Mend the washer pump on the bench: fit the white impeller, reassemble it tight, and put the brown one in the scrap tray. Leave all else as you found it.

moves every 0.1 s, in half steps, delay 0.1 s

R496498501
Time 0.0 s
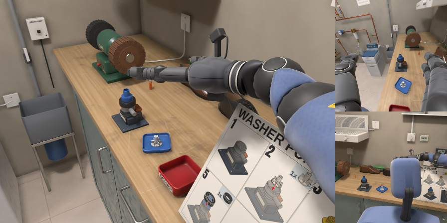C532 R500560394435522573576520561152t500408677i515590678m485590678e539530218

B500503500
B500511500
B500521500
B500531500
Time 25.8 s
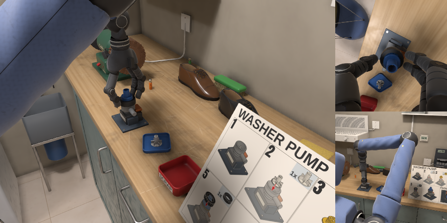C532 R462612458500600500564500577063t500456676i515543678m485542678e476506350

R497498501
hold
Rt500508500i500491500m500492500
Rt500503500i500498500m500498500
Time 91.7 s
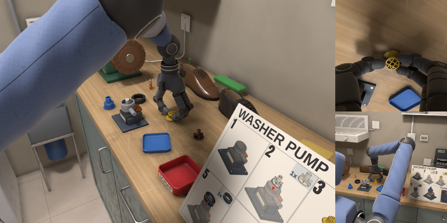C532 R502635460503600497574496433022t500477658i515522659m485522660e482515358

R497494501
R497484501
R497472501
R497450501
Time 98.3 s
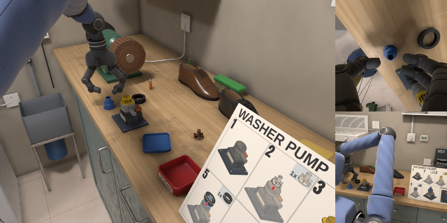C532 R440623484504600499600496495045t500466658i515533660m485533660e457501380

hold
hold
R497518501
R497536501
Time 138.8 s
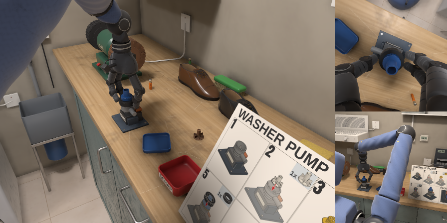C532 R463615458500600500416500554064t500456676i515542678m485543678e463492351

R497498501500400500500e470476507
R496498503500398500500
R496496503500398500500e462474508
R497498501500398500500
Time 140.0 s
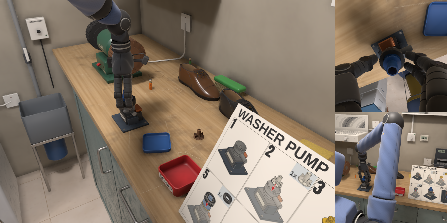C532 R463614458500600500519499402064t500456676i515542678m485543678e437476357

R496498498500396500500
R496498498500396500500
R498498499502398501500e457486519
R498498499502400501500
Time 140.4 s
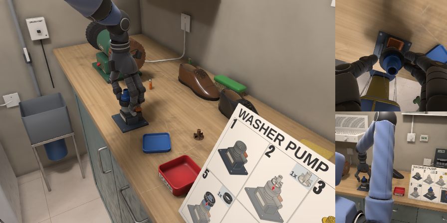C532 R462614458500600500583499444064t500456676i515542678m485543678e426472361

R496496500500402500500
R496498500500408500500
R498498499500420500500e506502501
R500498500500436500500e540510487
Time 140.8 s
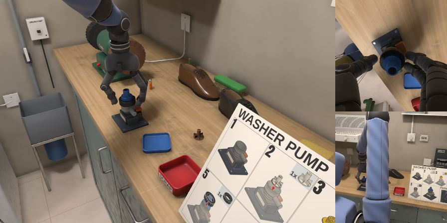C532 R462614458500600500599500512064t500456676i515542678m485543678e420470363

R500498500500464500500
R497498501500488500500e514506498
hold
hold
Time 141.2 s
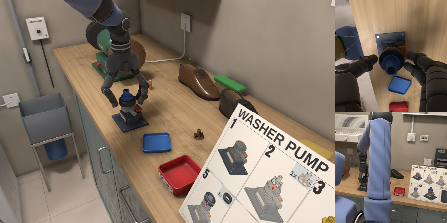C532 R463614458500600500594500534064t500456676i515542678m485543678e424471361

Rt500504500i500496500m500496500
Rt500507500i500494500m500493500
Rt500506499i500495499m500495499
Rt500502500i500497500m500497500
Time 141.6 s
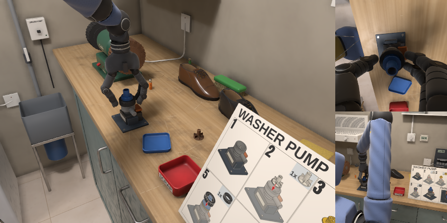C532 R463615458500600500594500534056t500461676i515539678m485539678e424471361

Rt500504500i500495500m500495500
hold
Rt500500501i500499500m500499500
Rt500509498i500493498m500493498
R497498501t500519494i500486496m500486496
Rt500524492i500481495m500481495
R497496501500502500500t500522493
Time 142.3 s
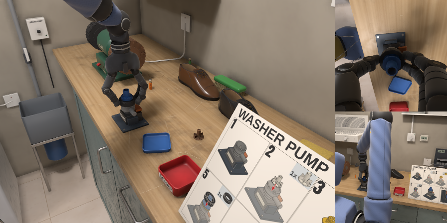C532 R463615458500600500594500534048t500465676i515535678m485535678e424471361

R497494501500514500500t500523493e527508491
R497494501500532500500t500522494e557518479
R496494503500562500500e605540463
R496494503500590500500t500521494e638562457
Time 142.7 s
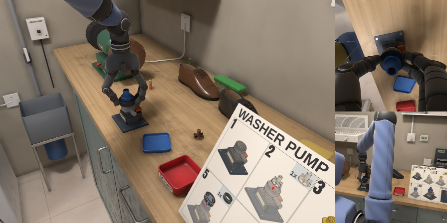C532 R462615458500600500600500509048t500465676i515535678m485535678e436475357

R499494502500602500500e613560471
R497494501498604499500i500483496m500483496
R496494503499604497500t500521494i500485497m500485497
R496494503499604497500t500520494
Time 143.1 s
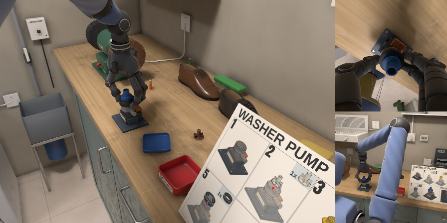C532 R463615458500600500577500437048t500464676i515535678m485535678e454485352

R497494501500604500500m500485496
R499494502500604500500t500518495i500485496
R499494502500602500500i500486496m500486496e533528501
R497494501500600500500t500517495
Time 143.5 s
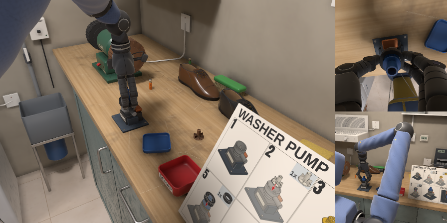C532 R463615458500600500510500401048t500464676i515535678m485535678e463492351

R497494501500598500500i500487497m500487497
R497494501500598500500e528528503
R497494501498598499500
R497494501498598499500
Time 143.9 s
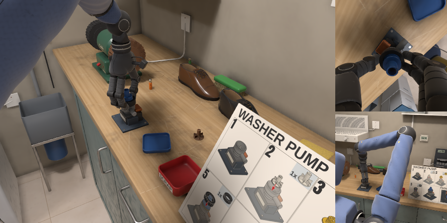C532 R463615458500600500440500420048t500464676i515535678m485535678e469498351

R498494499500596500500e518518500
R498494499500590500500
R497494501501588498500e514516503
R497494501500592500500
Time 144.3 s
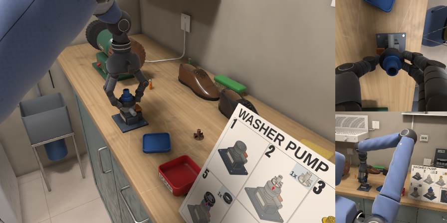C532 R463615458500600500403500477048t500464676i515535678m485535678e473502350

R497494501500598500500
R498494499500598500500e521526504
R496494500500598500500
R496494500498598499500
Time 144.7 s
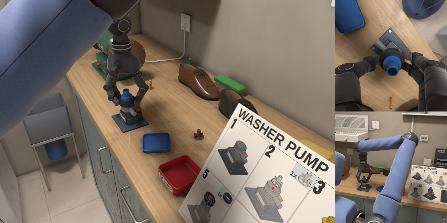C532 R463615458500600500412500548048t500464676i515535678m485535678e478508350

R497494501498598499500e518524504
R496494500501598498500
R496494500501600498500e517522502
R497494501500600500500
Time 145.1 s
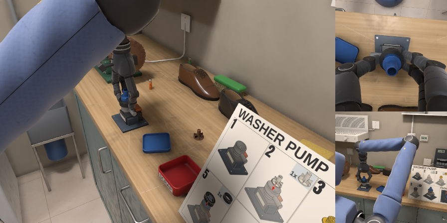C532 R463615458500600500468500595048t500464676i515535678m485535678e482513350

R497494501500598500500
R497494501500594500500e509514504
R497494501500590500500e490486502
R495494502500582500500e479472501
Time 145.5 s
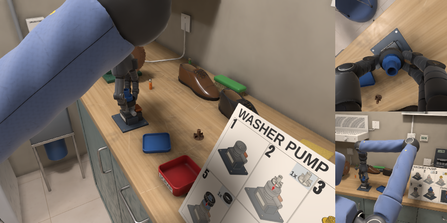C532 R463615458500600500538500592048t500464676i515535678m485535678e483515351

R497494501500572500500e468458497
R497494501500552500500e465456498
R497494501500526500500
R497494501
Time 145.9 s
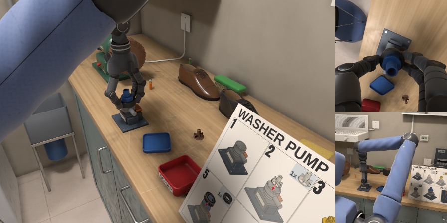C532 R463615458500600500571500571048t500464676i515535678m485535678e478507350

hold
hold
Rt500510498i500493499m500493499
R497494501500498500500t500501500i500499500m500499500
R497494501500496500500t500499500i500501500m500501500
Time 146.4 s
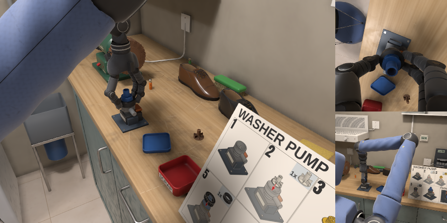C532 R463615458500600500570500571050t500463677i515535679m485535679e478507350

R497494501498492499500t500498500i500502500m500503500
R497496501498482499500t500497500i500504500m500504500
R497498501500468500500t500494500i500506500m500507500e494492499
R498498499500442500500t500494499m500505499
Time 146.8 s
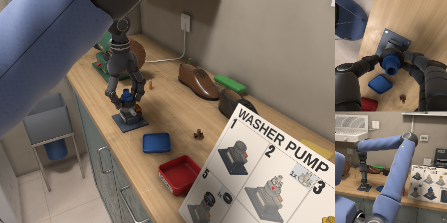C532 R463615458500600500560500580058t500459677i515539679m485539679e477506350

R498498499500416500500t500497500e483480498
R497498501500404500500
R499498502500402500500e478476500
R499496502500402500500
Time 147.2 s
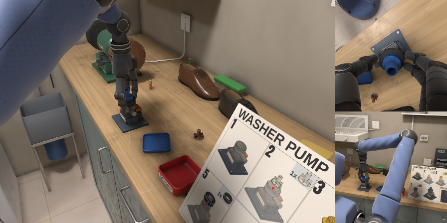C532 R463615458500600500496500600064t500456677i515542679m485543678e472501350

R499496502500402500500e475474501
R499498502500402500500
R497498501500402500500e473476505
R497498501500402500500
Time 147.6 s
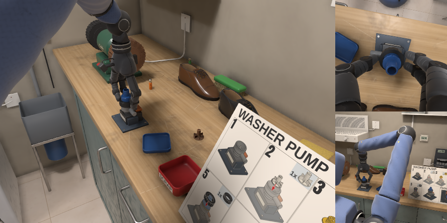C532 R463615458500600500429500571064t500456677i515542679m485543678e466495351

R497498501500402500500e470476505
R498498504500402500500
R496496503500400500500e467474508
R496496503500398500500
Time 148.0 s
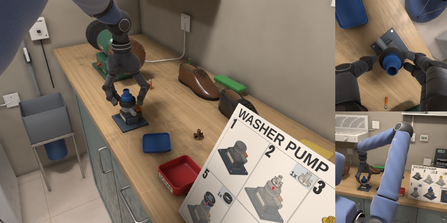C532 R463615458500600500400500504064t500456677i515542679m485543678e458489352

R497498501500398500500e464474509
R496498503500398500500
R495498502500396500500e462476510
R496498500502396501500
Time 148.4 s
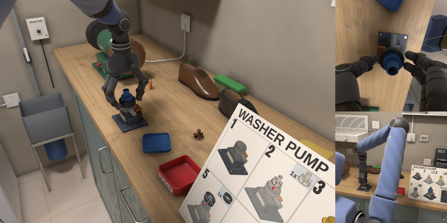C532 R463615459500600499427500432064t500456677i515542679m485543678e450483354

R497496501502398501500e460478509
R497496501500398500500
R495496502500398500500
R495498502500398500500e461480516
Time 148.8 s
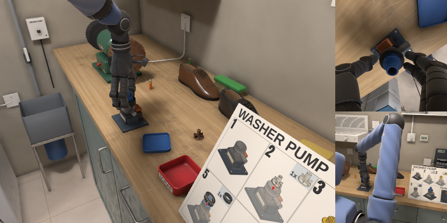C532 R463615459500600499495499400064t500456677i515543679m485543678e440478356

R498498499500398500500
R496498498500396500500e456482516
R496498498502396501500
R496498500502398501500e457486519
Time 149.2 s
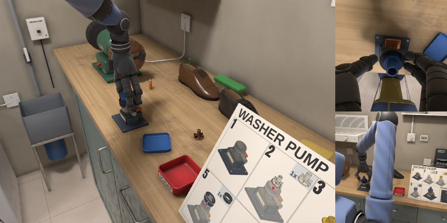C532 R463615458500600500567500426064t500456677i515543679m485543678e430473359

R497498501500398500500
R496498500500400500500i500500499
R498496499500404500500
R499498497500412500500e484498510
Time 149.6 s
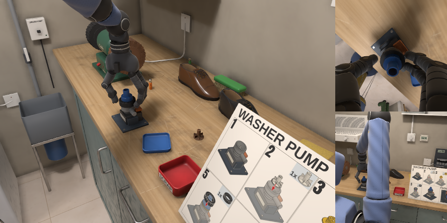C532 R462615458500600500600500492064t500456677i515542678m485543678e420470364

R498498499500424500500e521506493
R498498499500444500500e541512485
R499498502500472500500
R497498501500492500500
